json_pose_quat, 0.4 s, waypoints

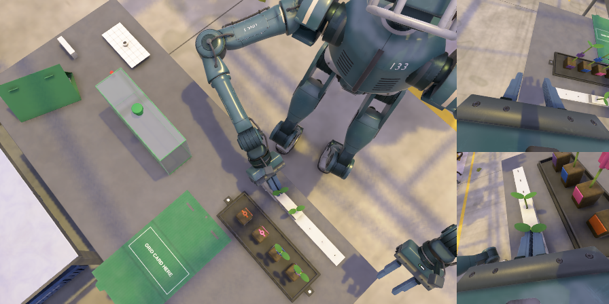R 509 -38 41, 28 71 -65, 93 -36 1, 4. L 594 329 167, 68 -20 -70, -28 -96 1, 42. Base. Camera 778 -52 1160, -25 -16 -95, -53 85 0
{"right": {"position": [0.509, -0.038, 0.041], "rotation": [0.235, -0.746, -0.517, -0.348], "gripper": 0.004}, "left": {"position": [0.594, 0.329, 0.167], "rotation": [0.058, 0.914, -0.128, 0.381], "gripper": 0.042}, "base": [0.000, 0.000, 0.000]}

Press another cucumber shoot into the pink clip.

{"right": {"position": [0.510, -0.038, 0.074], "rotation": [0.232, -0.749, -0.513, -0.348], "gripper": 0.006}}
